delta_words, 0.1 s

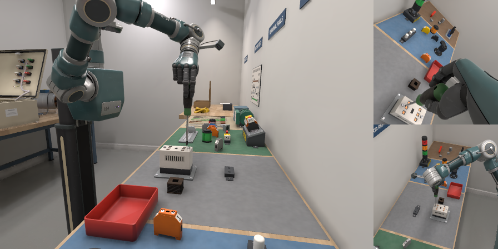R 9 29 676, -5 100 -4, -12 -4 -99, 24, tips 15 26 125, 24 63 125, 7 66 125, -10 43 56, -22 42 51. Base. Camera 302, 0 19 98, 100 0 0

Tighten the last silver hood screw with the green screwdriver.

R left 1 up 2 away 1 ccw 29 close 16t502525492i499491497m499487495r500499500l500500500 B500500500
